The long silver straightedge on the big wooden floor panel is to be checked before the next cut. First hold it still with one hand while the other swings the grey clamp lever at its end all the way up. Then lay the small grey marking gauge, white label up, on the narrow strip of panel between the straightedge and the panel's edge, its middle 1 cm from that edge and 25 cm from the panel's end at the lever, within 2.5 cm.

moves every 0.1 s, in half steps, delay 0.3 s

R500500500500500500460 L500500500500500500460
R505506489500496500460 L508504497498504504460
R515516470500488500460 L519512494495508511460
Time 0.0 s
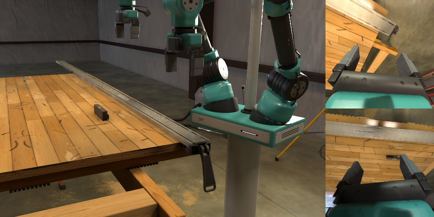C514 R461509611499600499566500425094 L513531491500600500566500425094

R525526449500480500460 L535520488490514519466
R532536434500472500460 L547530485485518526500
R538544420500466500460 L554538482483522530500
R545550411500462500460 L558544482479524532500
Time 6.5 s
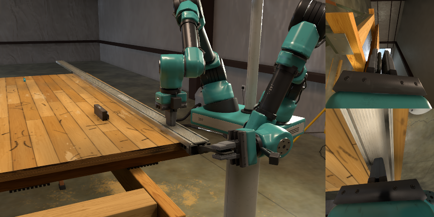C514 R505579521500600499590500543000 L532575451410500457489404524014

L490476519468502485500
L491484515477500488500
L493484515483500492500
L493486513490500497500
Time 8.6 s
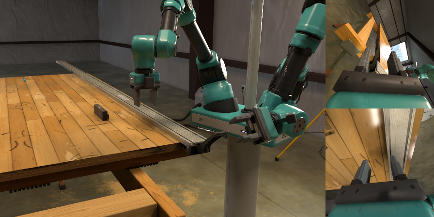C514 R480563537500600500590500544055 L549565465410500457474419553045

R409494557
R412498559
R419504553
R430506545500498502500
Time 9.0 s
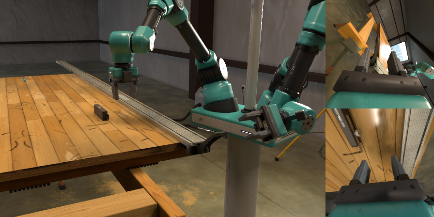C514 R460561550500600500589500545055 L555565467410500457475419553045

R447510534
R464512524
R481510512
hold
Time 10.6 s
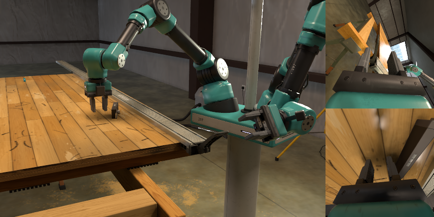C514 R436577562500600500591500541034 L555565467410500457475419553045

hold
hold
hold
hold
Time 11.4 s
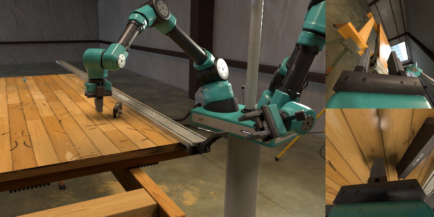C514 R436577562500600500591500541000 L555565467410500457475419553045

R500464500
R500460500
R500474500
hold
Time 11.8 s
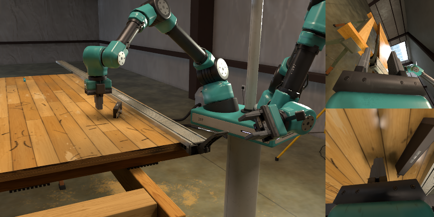C514 R436574563499600500591501541000 L555565467410500457475419553045

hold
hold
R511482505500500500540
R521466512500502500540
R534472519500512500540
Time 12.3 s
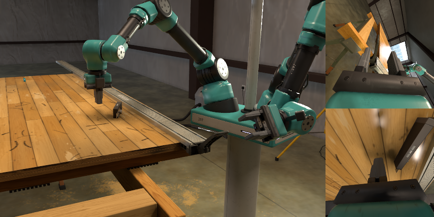C514 R436569563500600500591500541000 L555565467410500457475419553045

R540494522500522500540
R541502524500530500539
R538504522500534500500
R536504518500536500500
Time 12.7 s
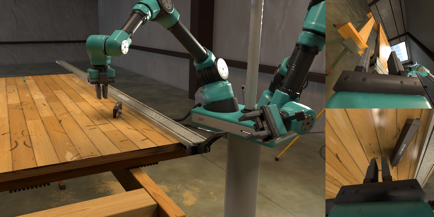C514 R440564565499600500593501538017 L554565467410500457475419553045

R532504517500534498500
R525504513500528498500
R519502512502520500500
R511502507502510500500
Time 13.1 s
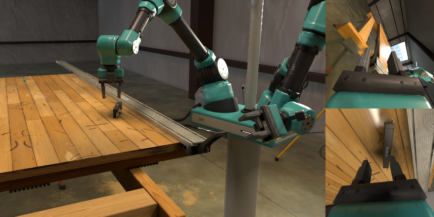C514 R449565570499600500599501514053 L555565467410500457475419553045

hold
R500500500
hold
R500502498500500500495
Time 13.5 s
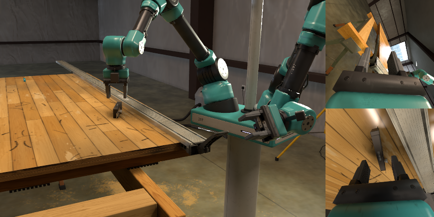C514 R453566572500600500600500499056 L555565467410500457475419553045

R500516498
R498530500500500500487
R498542500
R500544500500500500492
R502536500
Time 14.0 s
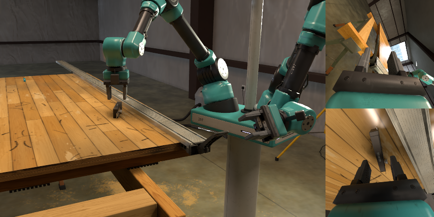C514 R453568572500600500600500498046 L555565467410500457475419553045

R500524500
R500510500
hold
R500500500
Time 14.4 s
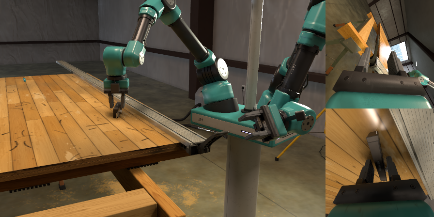C514 R453576572500600500600500498034 L555565467410500457475419553045

R500500500500500500466
hold
hold
hold
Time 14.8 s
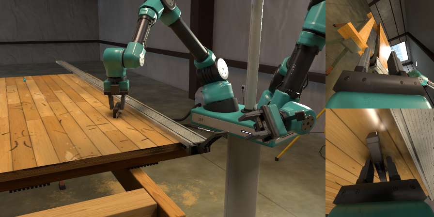C514 R453577572500600500600500498034 L555565467410500457475419553045

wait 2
R500498500
R500488500
R500476500
R500464500
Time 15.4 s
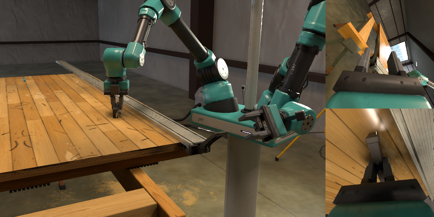C514 R453577572500600500600500498018 L555565467410500457475419553045

R500460500
R500472498
hold
hold
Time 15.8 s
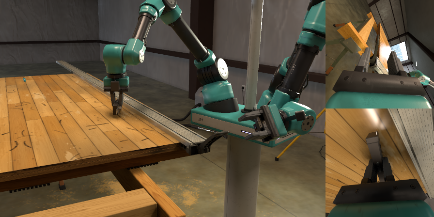C514 R453573572500600500600500498018 L555565467410500457475419553045

hold
R521496494500494500500
R545494485500486500500
R566492477500478500500
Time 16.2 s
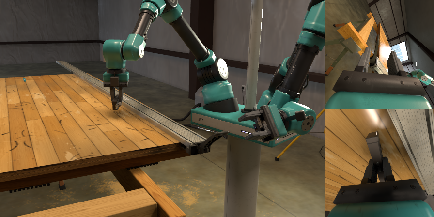C514 R453569572500600500600500498018 L555565467410500457475419553045

R582494472500474500500
R593494466500470500500
R599496466500466500500
R603498463500466498500
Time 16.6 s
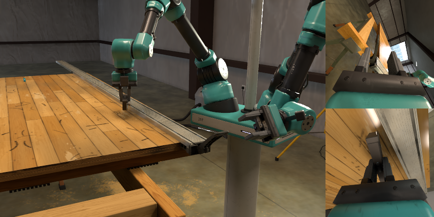C514 R464568568500600500599500510018 L555565467410500457475419553045

R599500466500470498500
R589504469500478498500
R576506474500486500500
R556510480500492500500
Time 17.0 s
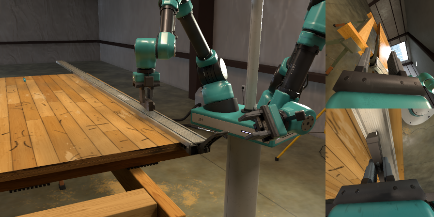C514 R485568561500600500594500534018 L554565467410500457475419553045

R539510486
R523510492
R512512497
R506518497
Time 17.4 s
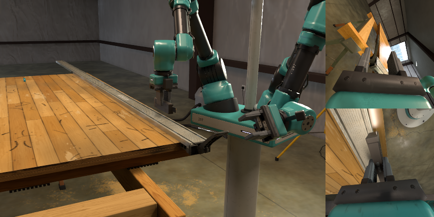C514 R500569556500600500590500543018 L554565467410500457475419553045

R502522500
R500524500
R500522500
R500516500
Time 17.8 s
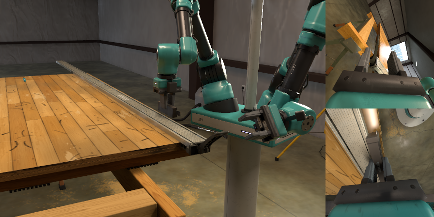C514 R503573555500600500590500543018 L555565467410500457475419553045

R498508500
R498504500
hold
hold
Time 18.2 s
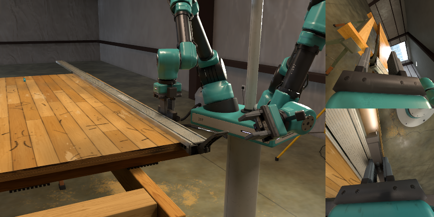C514 R503577555500600500590500543018 L555565467410500457475419553045

R500500500500500500515
hold
hold
hold
hold
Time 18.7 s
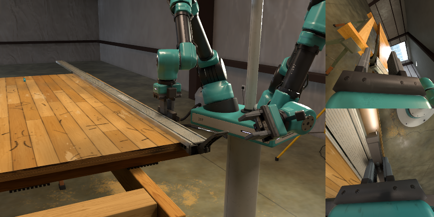C514 R503577555500600500590500543023 L555565467410500457475419553045

hold
R500492500500500500517
R500474500
R500450500
R500426500
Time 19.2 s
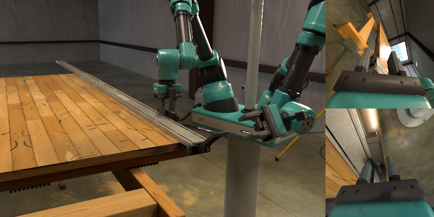C514 R503577555500600500590500543038 L555565467410500457475419553045

R502414500
R500410498
R500422498
R500442500
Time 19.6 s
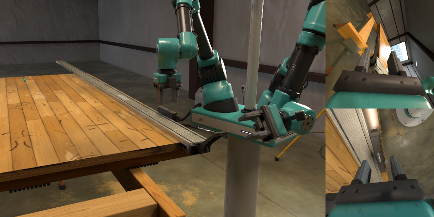C514 R503565555500600500590500543050 L555565467410500457475419553045

R500462500
R500484500
hold
hold
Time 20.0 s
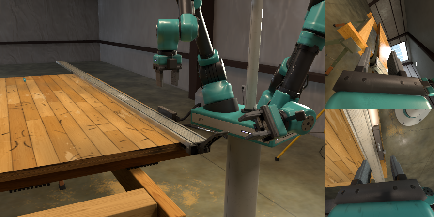C514 R503549555500600500590500543050 L555565467410500457475419553045

hold
hold
hold
hold
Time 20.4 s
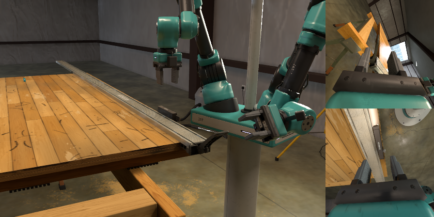C514 R503549555500600500590500543050 L555565467410500457475419553045

hold
hold
hold
hold
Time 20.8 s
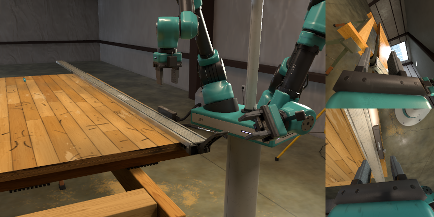C514 R503549555500600500590500543050 L555565467410500457475419553045

done
